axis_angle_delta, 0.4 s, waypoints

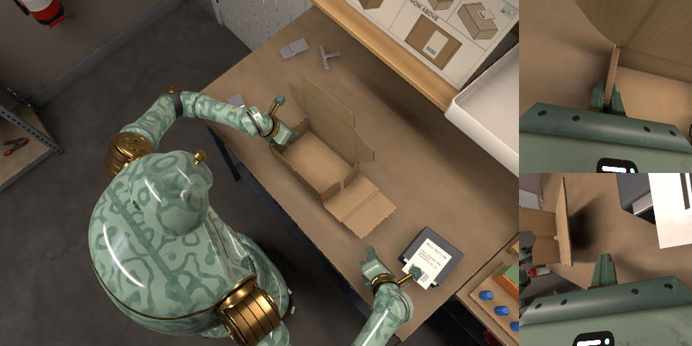R 420 -295 33, 40 65 -65, 15 -74 -65, 0. L 499 130 45, 53 -16 -83, 1 -98 19, 9. Base. Camera 159 -331 1225, 14 34 -93, 77 -63 -12

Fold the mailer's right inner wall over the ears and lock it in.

right position: -0.5 6.8 -0.7; rotation: 0.97 -0.21 0.12 4.4
left position: 0.0 0.0 0.0; rotation: -0.98 -0.20 -0.01 0.2; gripper: 0.6
base: 0.0 0.0 0.0
